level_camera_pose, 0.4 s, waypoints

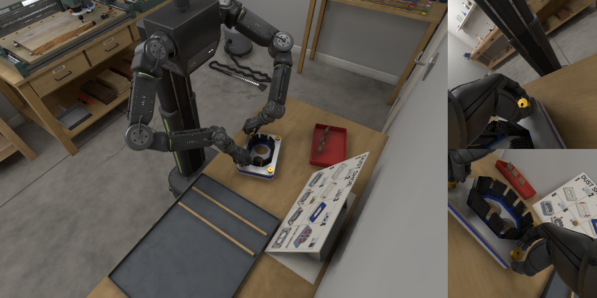R 28 965 705, -1 100 -1, 99 1 -15, 29, tips 12 18 104, 20 60 105, 5 60 105, -8 34 54, -18 32 48. L 87 975 891, 1 100 0, 97 -1 -24, 14, tips 15 -26 104, 20 -52 105, 4 -55 105, -9 -36 47, -18 -35 42. Base. Camera 1873, -4 78 63, 100 5 0
R507741426499600499599501485029t500500500i500500500m500500500r500500500l500500500 L522744473501600500597499476014t500500500i500500500m500500500r500500500l500500500 B500500500

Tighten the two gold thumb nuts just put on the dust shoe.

R507744426499600500599500488020t500504500i500494500m500495500r499500501l500500502 L521744473501600500597499475000t490477490i498511496m500510496r500501500
